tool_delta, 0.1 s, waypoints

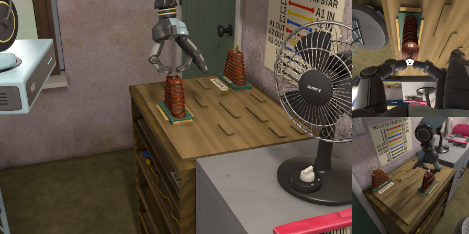R -11 480 1386, 11 97 -24, 95 -4 30, 12, tips 0 -20 159, 30 107 171, 0 16 161, -30 95 176. Camera 642, -1 42 91, 100 1 0

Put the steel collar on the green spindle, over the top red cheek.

R501500506500500500488t500505497i500501499m500492496r500500500
